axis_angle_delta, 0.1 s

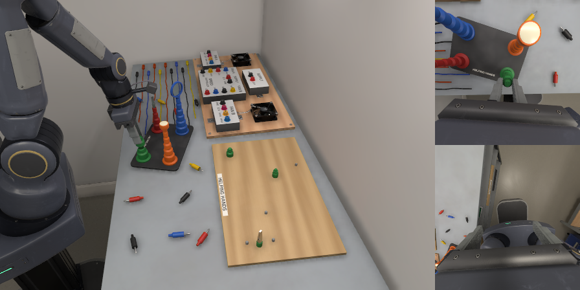R 303 54 324, 0 0 -100, 0 -100 0, 110. L -56 436 93, 5 13 -99, 91 -41 0, 20. Base. Camera 711 337 671, -70 32 -64, 44 90 -3

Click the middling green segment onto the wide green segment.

right position: 0.0 0.0 0.0
left position: 0.0 0.0 -0.5; rotation: 0.92 -0.32 0.21 0.1; gripper: 0.0
base: 0.0 0.0 0.0
